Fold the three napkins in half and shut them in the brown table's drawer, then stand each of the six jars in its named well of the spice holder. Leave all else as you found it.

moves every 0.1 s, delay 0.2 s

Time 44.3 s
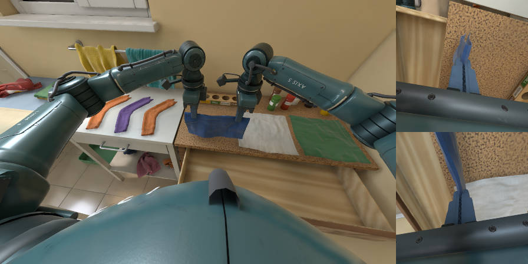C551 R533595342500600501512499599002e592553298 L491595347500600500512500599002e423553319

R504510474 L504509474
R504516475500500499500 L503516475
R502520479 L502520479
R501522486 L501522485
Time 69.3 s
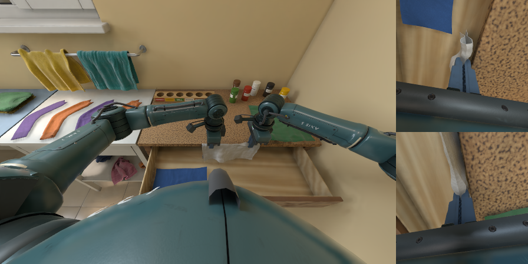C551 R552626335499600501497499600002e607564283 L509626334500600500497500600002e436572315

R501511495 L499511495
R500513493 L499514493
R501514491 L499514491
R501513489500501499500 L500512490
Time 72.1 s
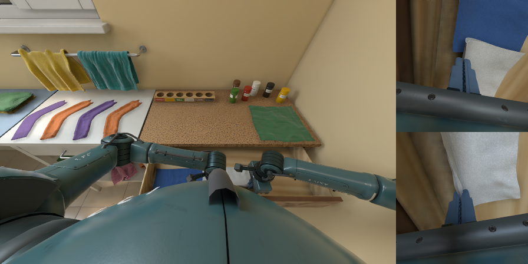C551 R553653300499600501498499600002e616575265 L510653299501600500498500600002e436590305

hold
hold
R502500500500500499520 L499501500500500501520
hold
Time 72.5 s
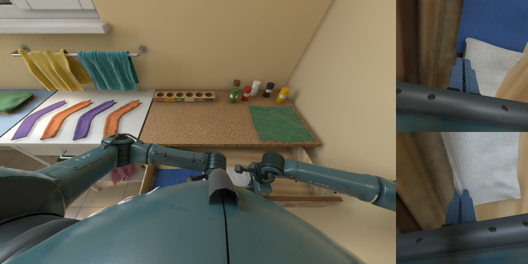C551 R553653299499600501498499600002e616575265 L510653298501600500497500600002e436590304

hold
hold
hold
hold
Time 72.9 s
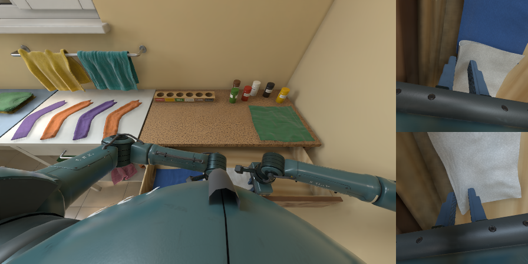C551 R553653299500600501498499600022e616575265 L510654298500600500497500600022e436590304

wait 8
R499492500 L499493500
R499483501 L499484500500500500503
R500474503 L499475502
R500468505 L499468505500500500507
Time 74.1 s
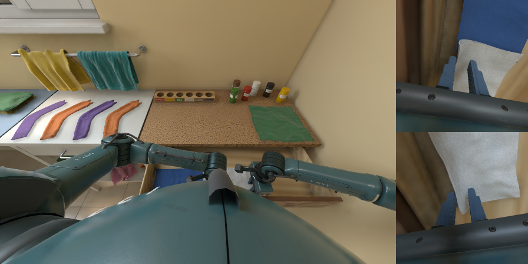C551 R553651299500600501498499600022e616575265 L510651298500600500498500600022e436590304

R499465511 L499466510
R499466516 L498466514500500500504
R499468521 L497469517
R499472523500500500497 L496472517500500500505
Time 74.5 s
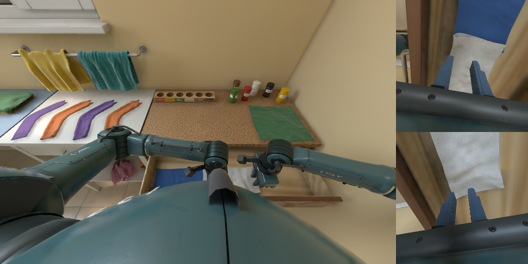C551 R553638302500600501498499600022e618570266 L510638301500600500497500600034e435585308

R501474526 L494476516e494483509
R502476528499500501496 L491479516500500500504
R504477531 L489480517
R505479532500499500497 L488481516500500500504
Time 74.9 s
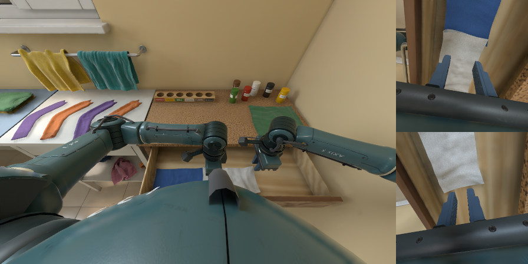C551 R553626313500600501498499600017e616566272 L507627308500600500497500600043e433579312

R506480534 L486482516
R507484534 L486483516500500500504
R508488535 L486486515
R508492535500500500496 L486488514
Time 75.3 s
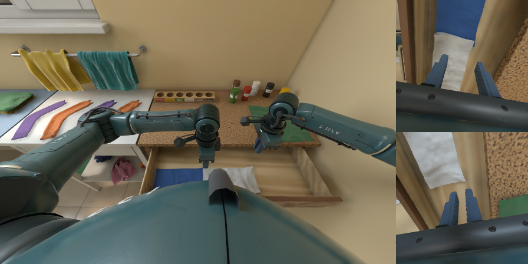C551 R555618327500600501497499600014e613562278 L502619314500600500497500600051e428573313

R508496534 L487489512
R509499533 L489490512
R511500533 L490491511
R512500533 L489492511
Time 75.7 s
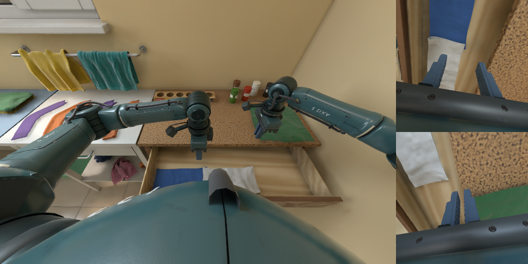C551 R558615342500600500497500600009e608560284 L496613320500600500497500600051e422570314

R512501533501500501500 L489492510
R513501533501500501497 L489493509
R515502534 L490493509
R516503534500500500491 L490494509
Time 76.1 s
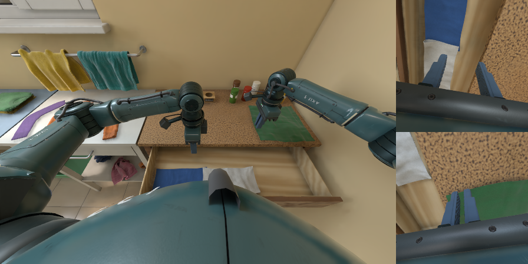C551 R563615356500600501497499600009e602559290 L491610324500600500497500600051e418567313

R515504531 L491496507
R513504526 L493498505
R511503520 L494499504
R508502514 L496500503
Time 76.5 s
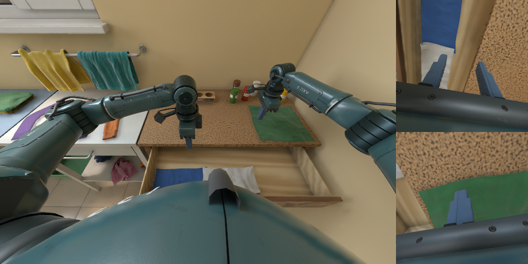C551 R569616370500600500497500600000e592557297 L487608328500600500497500600051e415565313

R504502508
hold
R500500500501501500500 L500500500
hold
